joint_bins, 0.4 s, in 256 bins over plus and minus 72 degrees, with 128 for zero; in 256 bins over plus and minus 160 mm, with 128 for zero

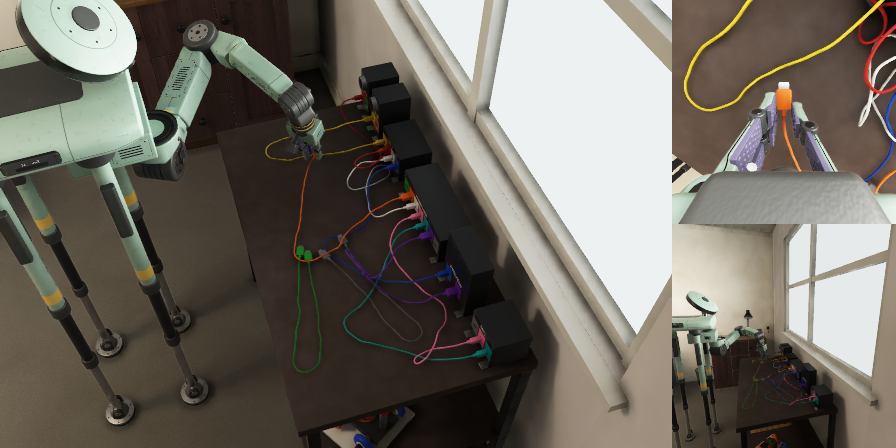R joints -60 106 78 128 84 95 69, 632 0 78, 19 17 -97, 67 -74 0, 18. Torso joints 542. Base. Camera 262 -1377 1483, 19 61 -77, 94 -33 -3

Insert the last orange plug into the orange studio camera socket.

124 119 127 105 134 123 201 0 128 128 128 128
